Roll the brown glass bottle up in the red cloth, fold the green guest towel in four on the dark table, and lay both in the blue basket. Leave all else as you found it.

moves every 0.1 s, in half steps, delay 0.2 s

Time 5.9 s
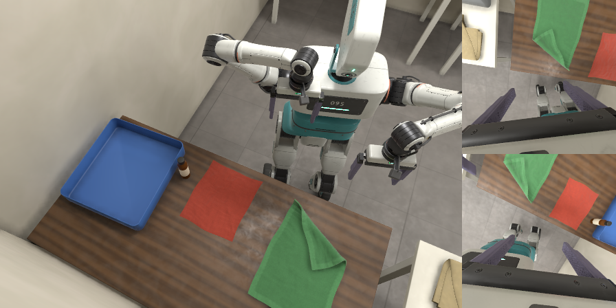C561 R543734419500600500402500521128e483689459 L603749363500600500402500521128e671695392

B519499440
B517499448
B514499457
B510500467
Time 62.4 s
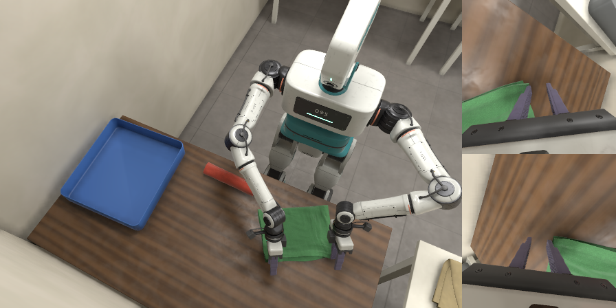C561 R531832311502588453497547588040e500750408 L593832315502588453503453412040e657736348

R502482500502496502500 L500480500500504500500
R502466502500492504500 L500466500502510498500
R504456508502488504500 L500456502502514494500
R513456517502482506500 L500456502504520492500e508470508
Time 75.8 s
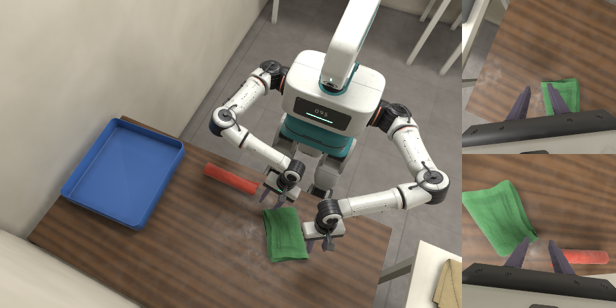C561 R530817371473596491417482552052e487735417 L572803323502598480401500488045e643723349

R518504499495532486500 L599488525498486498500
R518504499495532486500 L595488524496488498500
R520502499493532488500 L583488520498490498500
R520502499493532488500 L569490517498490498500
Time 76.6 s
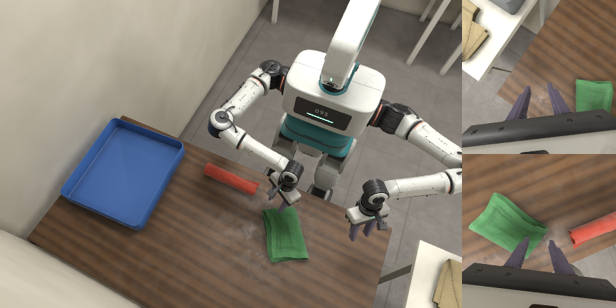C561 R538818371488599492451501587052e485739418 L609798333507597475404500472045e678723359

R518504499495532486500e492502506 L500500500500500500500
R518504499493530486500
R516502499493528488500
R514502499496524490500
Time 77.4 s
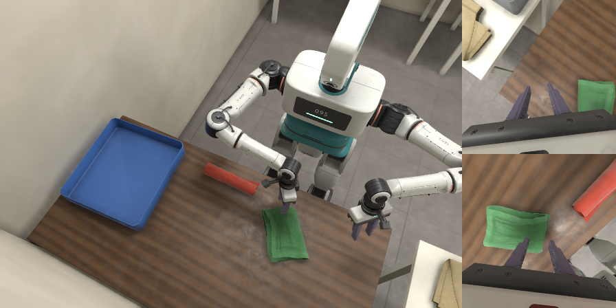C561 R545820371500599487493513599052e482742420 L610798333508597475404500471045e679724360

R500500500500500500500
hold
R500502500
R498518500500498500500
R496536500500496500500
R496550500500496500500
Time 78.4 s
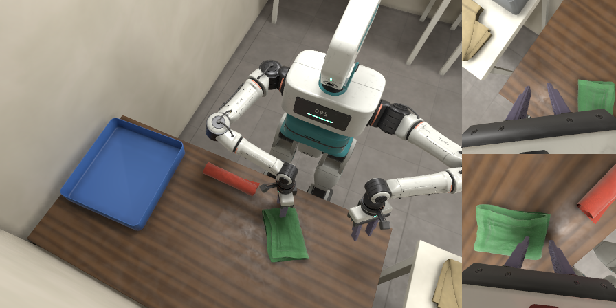C561 R544831370502599486492514599052e482748420 L610798333508597475404500471045e679724360

R500518500
R500510500
hold
hold
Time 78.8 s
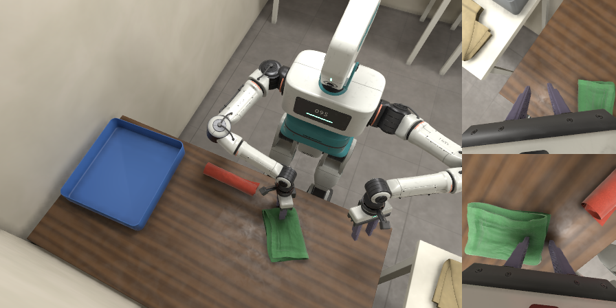C561 R544836370502599486491514599052e483751420 L610798333508597475404500471045e679724360

R500504502502500500460
R500504502502500500460
R500504500500500500460
hold
R500504502502500500460
R498504504504500500490
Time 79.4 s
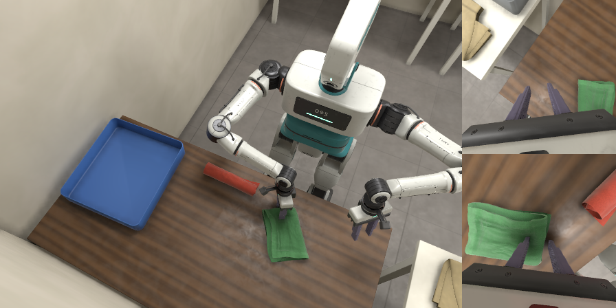C561 R545836370502599485491515598038e483752420 L610798333508597475404500471045e679724360

R498506506504500500492
R498508506502500500493
R498506502502500500491
R498506504502500502491
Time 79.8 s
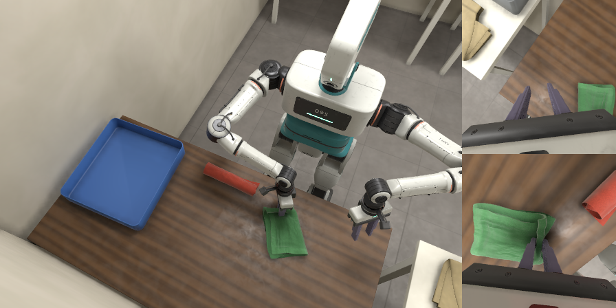C561 R545836370502599485491515599019e483751420 L610798333508597475404500471045e679724360

R498506504502502502492
R500508506504502500494
R500508504502500500493
R498508504502500500493
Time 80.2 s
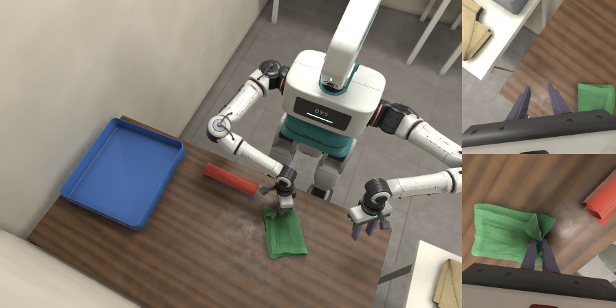C561 R545836370502599485492515599014e483751420 L610798333508597475404500471045e679724360

R498508504502500500494
R498508504504500500494
R498508506504500500494
hold
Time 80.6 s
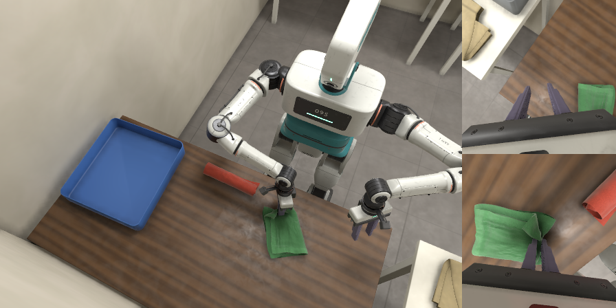C561 R545836370502599485492515598012e482751420 L610798333508597475404500471045e679724360

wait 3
R500500502
R500488498
R499470488
R501448478500500502500
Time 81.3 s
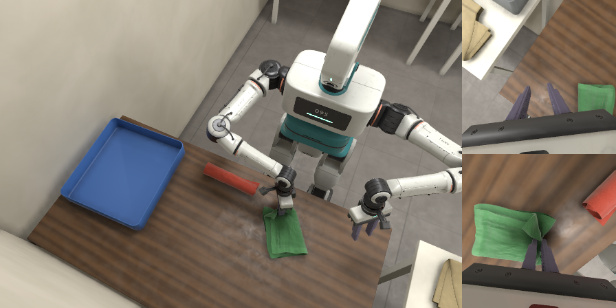C561 R545835370502599486492514599011e483751420 L610798333508597475404500471045e679724360

R503428468496502502500
R504414458494504502500
R504410450492506502500
R500410446490508502500
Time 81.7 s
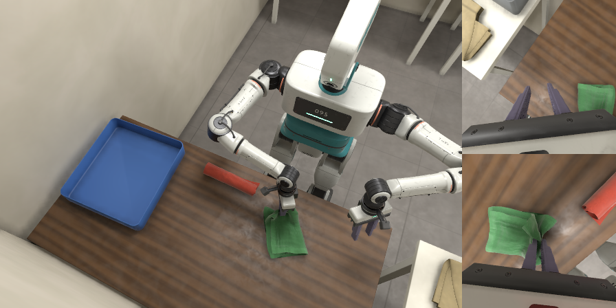C561 R545825365501599485492515599011e484746419 L610798333508597475404500471045e679724360

R494414448488510503500
R484420455488510503500
R467428470488510505500
R449436482488510505500
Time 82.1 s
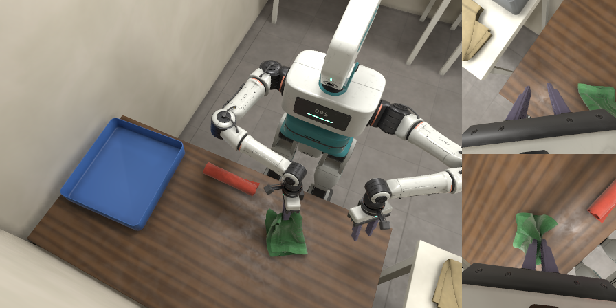C561 R545805354498598479498521598011e488736416 L610798333508597475404500471045e679724360

R430446499488508503500
R414454510488508503500
R407458516490508502500e447478561
R405458518490510504500
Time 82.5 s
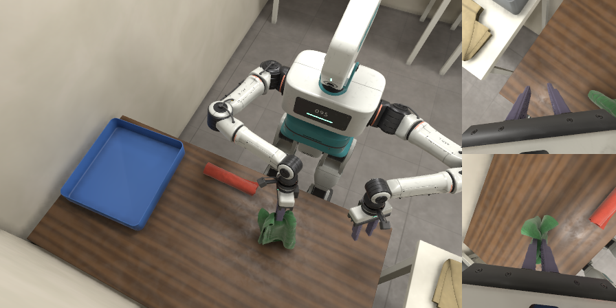C561 R534791350494595471503529595011e483730421 L610798333508597475404500471045e679724360

R405458520490510504500
R405458520492508502500
R405458518492508502500
R405460518490510504500
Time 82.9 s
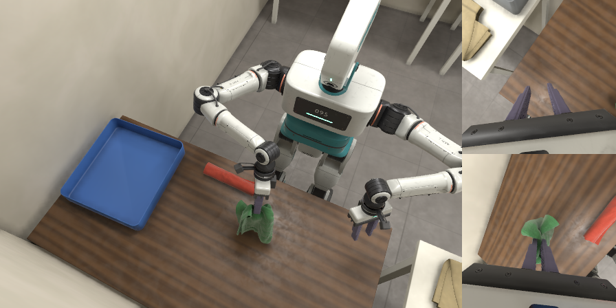C561 R513782354490593464509537592011e472726435 L610798333508597475404500471045e679724360

R405460520490510504500
R405460520490508504500
R403466520490508502500
R401474521490508502500
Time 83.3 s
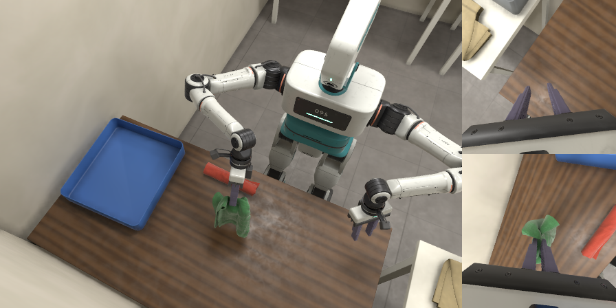C561 R492773358486590458514544589011e464726449 L610798333508597475404500471045e679724360

R401482521492508502500
R399490521492508504500e487510555
R397498521492506504500e488512553
R397500523492506502500e490516549
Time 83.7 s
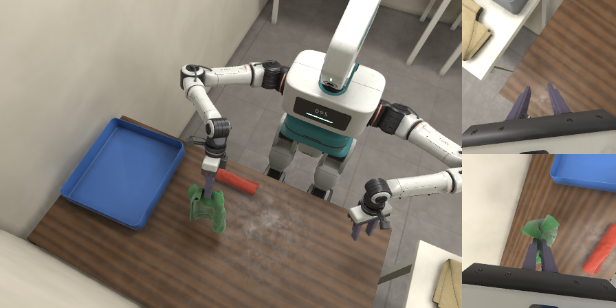C561 R470767362482586453518550585010e459729462 L610798333508597475404500471045e679724360

R397502523492508502500
R397502523492508502500
R399500523492506502500
R397500523492506502500
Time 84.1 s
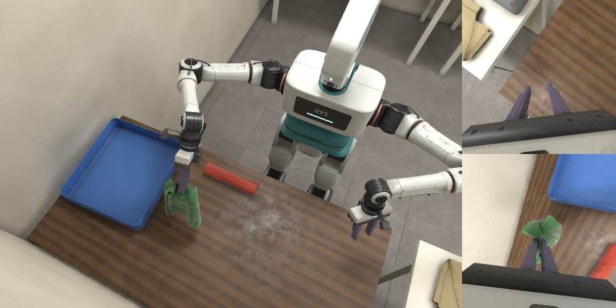C561 R447767367478583449521555581010e457732473 L610798333508597475404500471045e679724360

R397502523492506504500
R397502521492506504500
R397500523492508502500
R397498523492508502500
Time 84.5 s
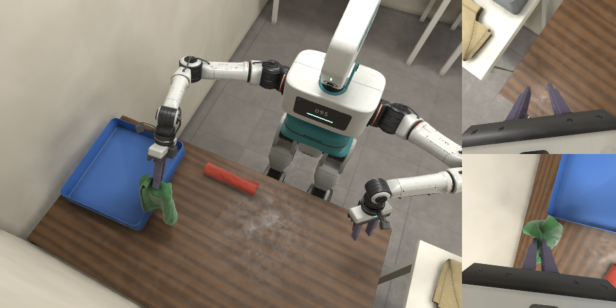C561 R425767372475580446523559577010e456735479 L610798333508597475404500471045e679724360

R397500523492508504500
R397502521492506504500e502498490
R401500521492506502500
R405498520492508502500
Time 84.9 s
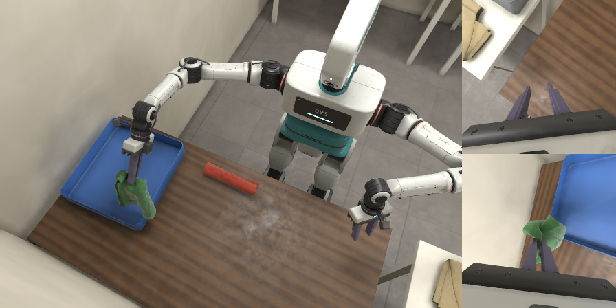C561 R402767377471577443526564573010e456737479 L610798333508597475404500471045e679724360

R417502518494506504500
R433500515494504504500
R456500510496504502500
R474498505
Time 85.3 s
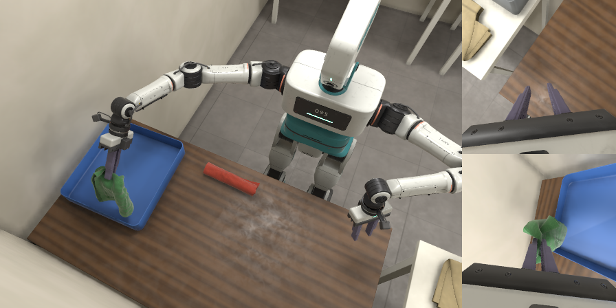C561 R381768381467573440527568568010e456736472 L610798333508597475404500471045e679724360

R488498501
hold
R498500500498502500500
hold
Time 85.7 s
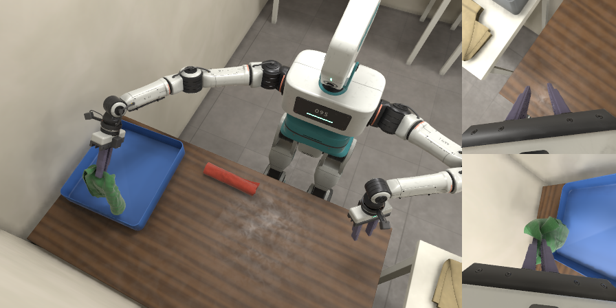C561 R374768383466572440528569567010e457736466 L610798333508597475404500471045e679724360

hold
hold
hold
hold
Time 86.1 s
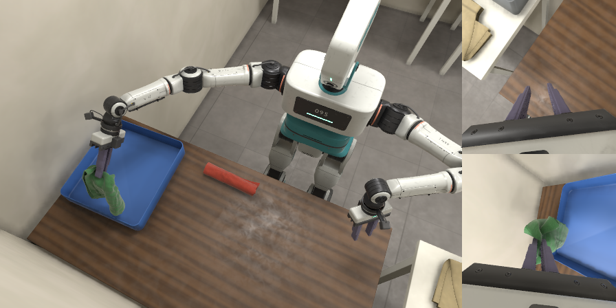C561 R374768383466572440528569566010e457736466 L610798333508597475404500471045e679724360

hold
hold
hold
hold
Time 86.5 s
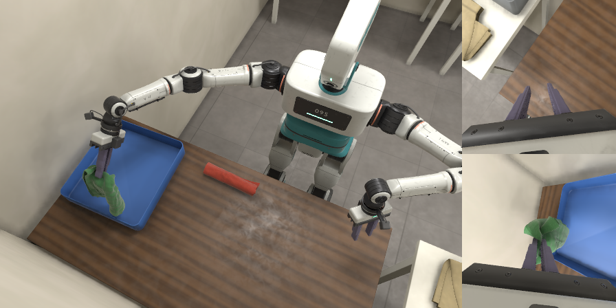C561 R374768383466572440528569566010e457736466 L610798333508597475404500471045e679724360

hold
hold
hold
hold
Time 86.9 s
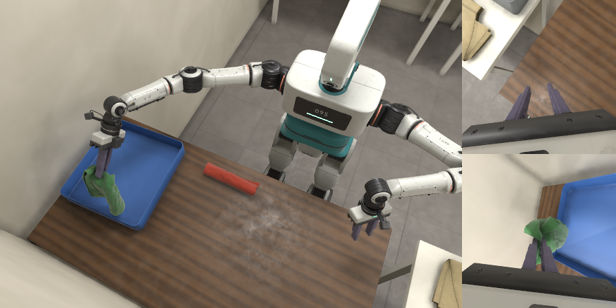C561 R374768383466572440528569566010e457736466 L610798333508597475404500471045e679724360

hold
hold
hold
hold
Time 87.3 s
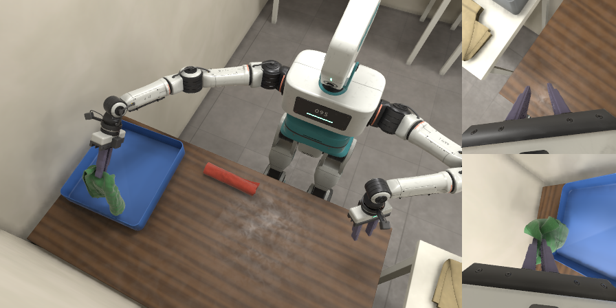C561 R374768383466572440528569566010e457736466 L610798333508597475404500471045e679724360

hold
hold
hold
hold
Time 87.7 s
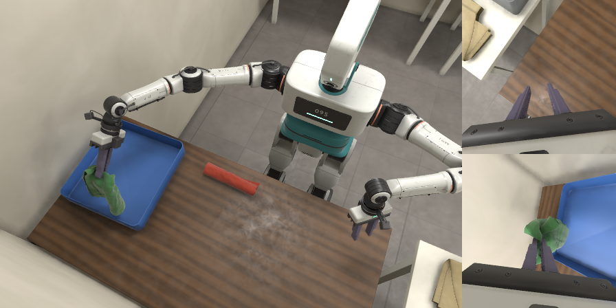C561 R374768383466572440528569566010e457736466 L610798333508597475404500471045e679724360

R502510504
R504524506
R502546508
R502564504
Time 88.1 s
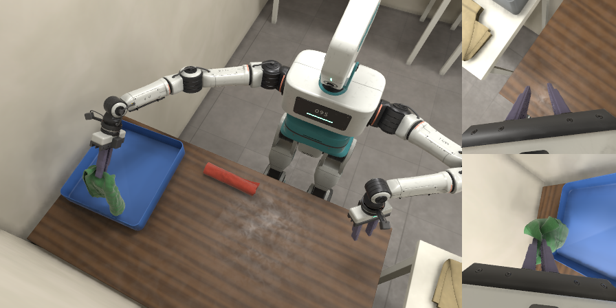C561 R375769383466572440528569566010e457736467 L610798333508597475404500471045e679724360

R498566494
R493560484
R489546468
R482536463
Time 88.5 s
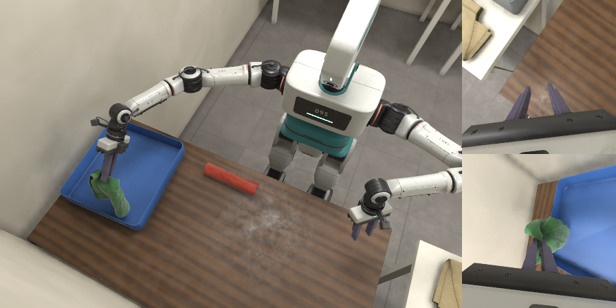C561 R375781383465572440528569566010e456742471 L610798333508597475404500471045e679724360

R489536472
R498540492
R507546524502500500500
R520550545502500498500
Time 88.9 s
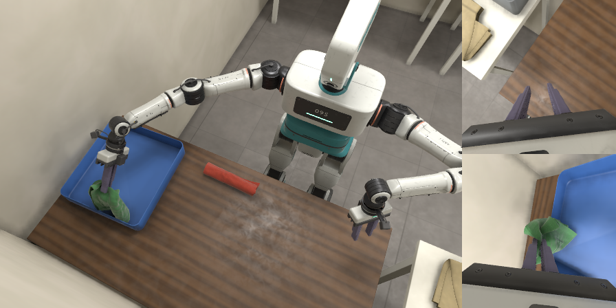C561 R372790377466572440528569566010e458745459 L610798333508597475404500471045e679724360

R529552559502498496500
R533552563504498496500
R533552561506498494500
R535556558508498494500
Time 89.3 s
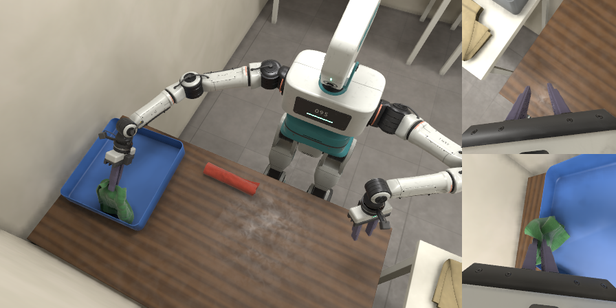C561 R376801385466573441529568568010e456750473 L610798333508597475404500472045e679724360

R533558559508498494500
R533558559508498492500
R531556555508498492500
R528554551508498494500
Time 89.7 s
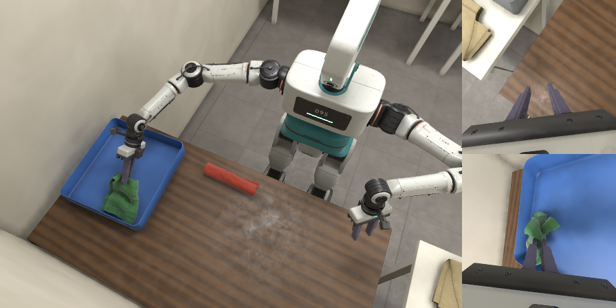C561 R383813398470577444530563571010e456751488 L610798333508597475404500471045e679724360

R526550547510498494500
R524546541508498494500
R517542531506498496500
R513536523504498498500
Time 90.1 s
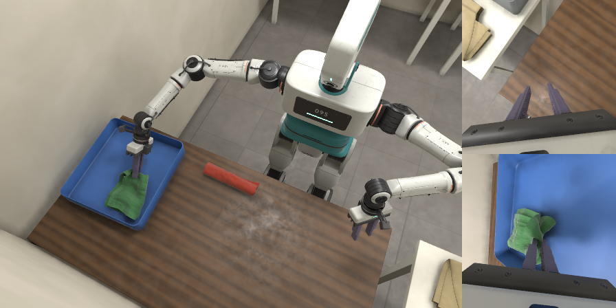C561 R389825410474582448532558575010e458751496 L610798333508597475404500471045e679724360

R509524514
R502514506502500500530
R500506502
R500500500
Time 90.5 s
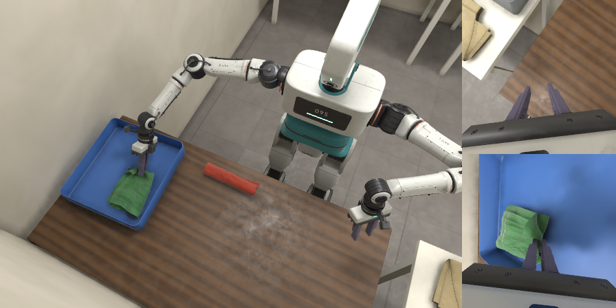C561 R392833415477584450532555577010e458752498 L610798333508597475404500471045e679724360

R500496500
R502496502
R500494500
R500494500500500500504
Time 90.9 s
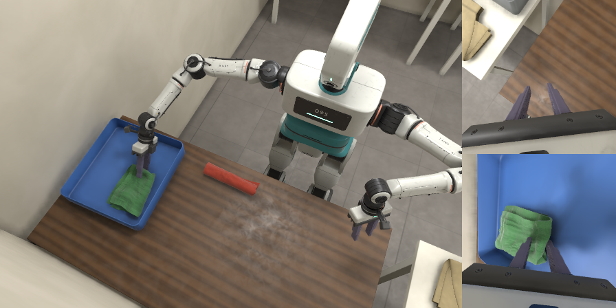C561 R392833415477584451532554577040e458752498 L610798333508597475404500471045e679724360

hold
hold
hold
hold
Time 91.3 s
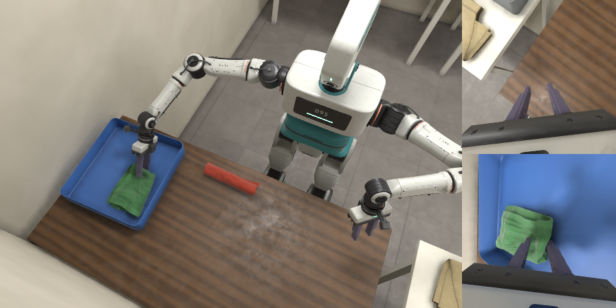C561 R392832415477584451533554577044e458752499 L610798333508597475404500471045e679724360

R502498506502500498500
R507496514
R511490528506500498500
R516484539510502496500
R516466541514502493500
R518448539516502491500
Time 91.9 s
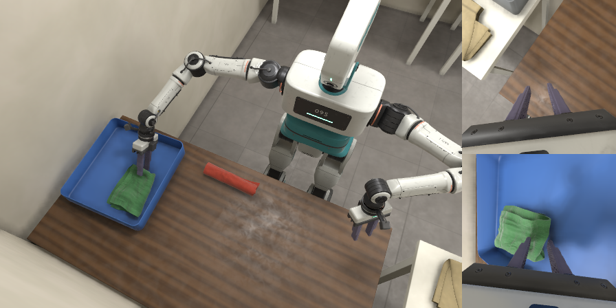C561 R394831418478586453533552579044e459750501 L610798333508597475404500471045e679724360

R520432533518502489500
R523422527520502489500
R539434514520502489500
R558454501518502489500
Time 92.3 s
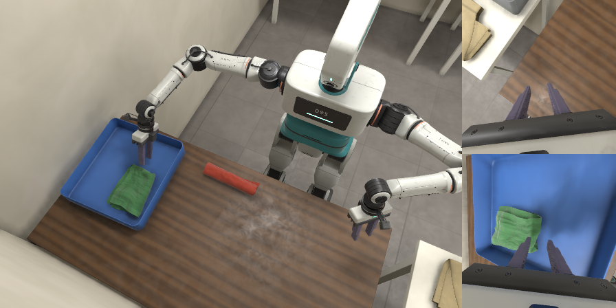C561 R397820427482591463538541583044e460747506 L610798333508597475404500471045e679724360

R577476486518502491500
R593492478518502491540
R601498473518502489540
R601500473516500489540
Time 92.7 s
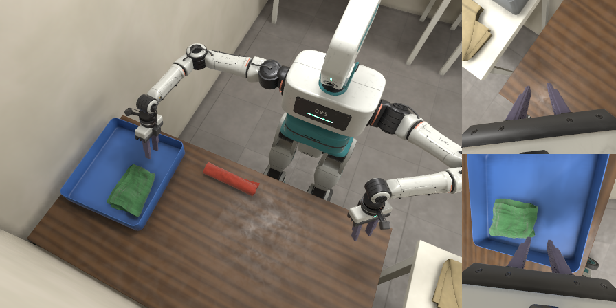C561 R410809428488597477541526587044e460746505 L610798333508597475404500471045e679724360

R601500475516500491540e491498472 Le500502500
R603500475518502491521e488496464 Le500494502
R601498473516502489500
R603502473516502489500
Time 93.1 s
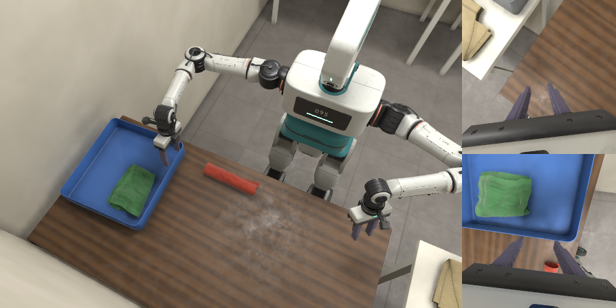C561 R432809423494599489544512589087e459746501 L610798333508597475404500471045e679724360

R603504475516502489500
R601508473516502489500
R599512473516502491500
R599516473514502491500
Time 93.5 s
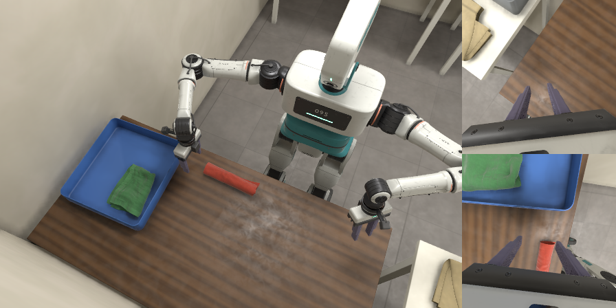C561 R455809417501600502546498589090e456746491 L610798333508597475404500471045e679723360

R601520475514500491500
R599520475514500491500e503508428
R593518476512502493500e507504428
R581514476510502494500
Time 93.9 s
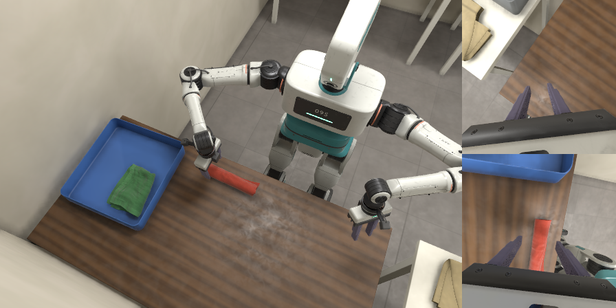C561 R477813411507599513546486588090e456749476 L610798333508597475404500471045e679723360

R559510483506500494500
R536508490504500496500
R518504497
hold
